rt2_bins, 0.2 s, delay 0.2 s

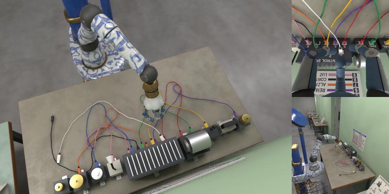R 614 199 143, 54 0 -84, 42 87 27, 34, tips 0 -20 142, 30 17 147, 18 -10 96. Base. Camera 862 32 1086, -37 15 -92, 34 94 2

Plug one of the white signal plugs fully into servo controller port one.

0 145 129 120 128 128 128 195 128 128 128 128 128 128 128 128 128 128 128 128
